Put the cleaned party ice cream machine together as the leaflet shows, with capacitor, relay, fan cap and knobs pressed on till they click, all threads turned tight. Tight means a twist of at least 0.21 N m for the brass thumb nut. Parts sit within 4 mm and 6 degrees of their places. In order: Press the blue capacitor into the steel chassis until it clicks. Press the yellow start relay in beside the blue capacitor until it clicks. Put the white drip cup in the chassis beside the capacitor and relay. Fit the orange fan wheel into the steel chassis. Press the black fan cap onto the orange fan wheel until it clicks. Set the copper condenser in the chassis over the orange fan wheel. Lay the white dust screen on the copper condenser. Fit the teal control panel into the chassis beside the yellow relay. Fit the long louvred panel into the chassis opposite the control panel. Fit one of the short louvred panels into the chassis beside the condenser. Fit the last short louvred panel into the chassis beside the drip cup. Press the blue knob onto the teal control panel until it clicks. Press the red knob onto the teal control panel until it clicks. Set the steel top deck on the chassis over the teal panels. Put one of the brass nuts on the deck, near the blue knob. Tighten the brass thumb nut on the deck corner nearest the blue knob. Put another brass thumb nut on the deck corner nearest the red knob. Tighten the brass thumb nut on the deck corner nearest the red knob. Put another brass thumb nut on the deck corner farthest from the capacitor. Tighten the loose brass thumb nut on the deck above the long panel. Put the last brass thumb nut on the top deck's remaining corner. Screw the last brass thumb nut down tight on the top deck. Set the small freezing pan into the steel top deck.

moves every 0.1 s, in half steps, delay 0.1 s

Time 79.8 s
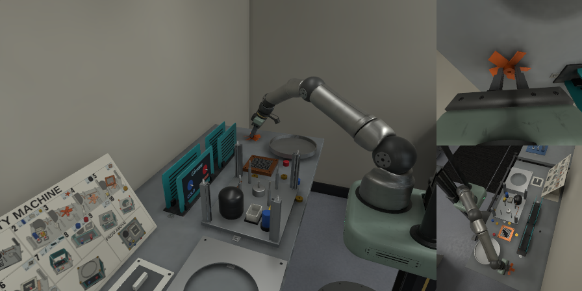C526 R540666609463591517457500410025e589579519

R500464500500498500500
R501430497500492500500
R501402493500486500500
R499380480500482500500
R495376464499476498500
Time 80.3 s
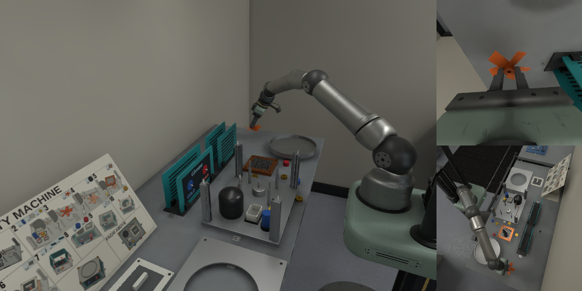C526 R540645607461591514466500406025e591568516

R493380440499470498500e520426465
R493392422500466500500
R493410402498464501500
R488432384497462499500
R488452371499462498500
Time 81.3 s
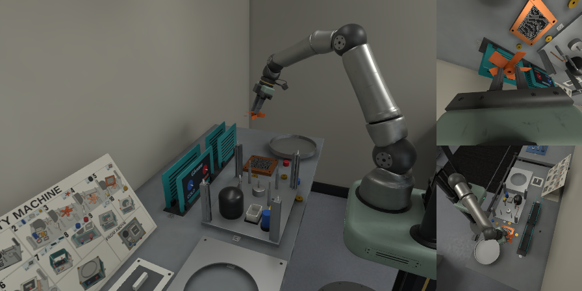C526 R535612545461591488530500404025e604528480

R488502362499468498500
R488502362498470501500
R490506361498470501500
R491510362499468498500
R492520364499468498500
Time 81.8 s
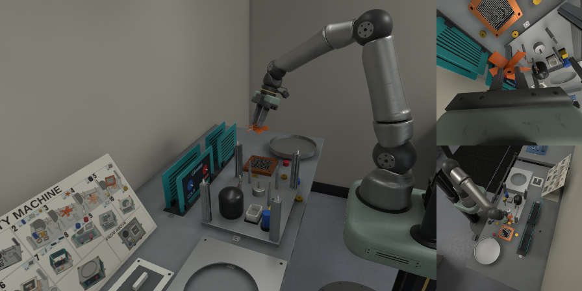C526 R533613511465591479554501416025e609521465

R491530367497468499500
R492548373498468501500
R493568388500470500500
R495586417500474500500
R497596447500478500500
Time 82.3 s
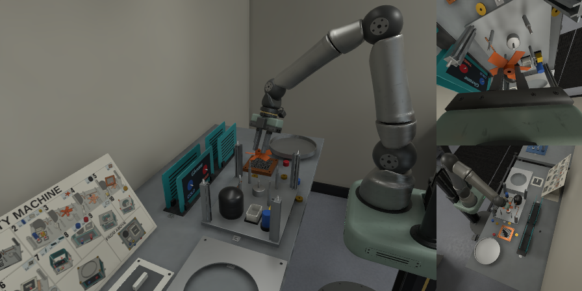C526 R532629475474592469578500437025e608520458

R500584475500486500500e460520544
R501562493500494500500e470518538
R500538500
R500520500
R500508500500500500500
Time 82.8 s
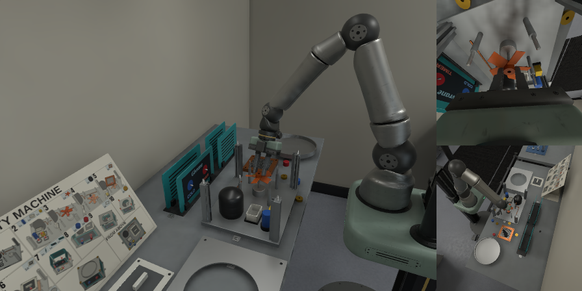C526 R532644472477591467582500443025e601524465

hold
R500500500
hold
hold
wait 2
R499506503
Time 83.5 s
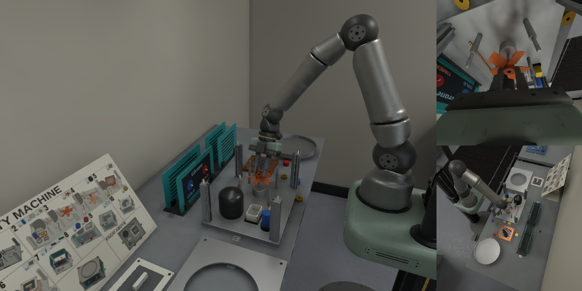C526 R532645472477591467582500443025e600524466

R499512503
R500514500
R500512500
R500508500
hold
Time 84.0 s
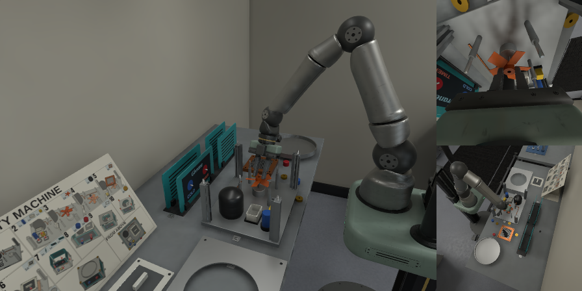C526 R532648472477591467582500443025e598525468

hold
R500504500
R500508500
R500514500
R500520500
R500522500
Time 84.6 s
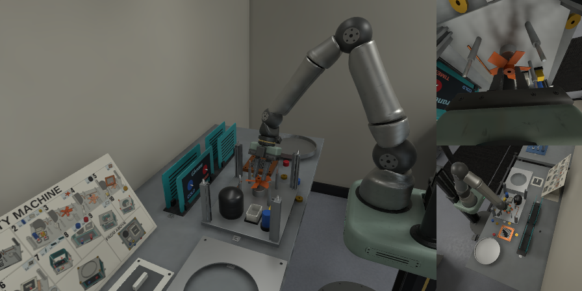C526 R532651472477591467582500443025e596526469

R500522500
R500516500
R500510500
hold
hold
